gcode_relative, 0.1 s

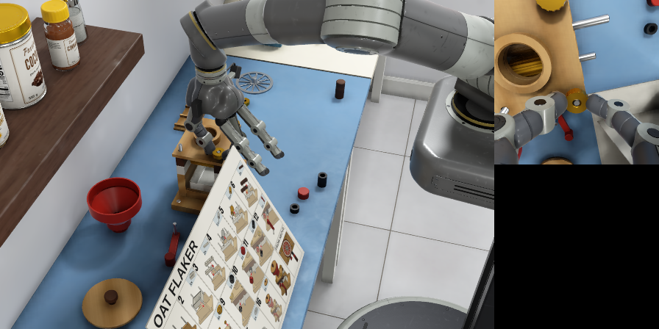R 553 124 171, -6 4 -100, -99 16 6, 18, tips 0 -22 175, 30 126 156, 0 20 178, -30 126 156. Base. Camera 89 1090 1098, 28 -68 -67, -93 -38 -1

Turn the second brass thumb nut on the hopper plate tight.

G91 G1 X0.0 Y0.0 Z0.4 A0.0 B0.0 C0.0 S4.4
M100 (thumb) 0.0 -11.7 5.0
M100 (middle) 0.0 17.6 9.3
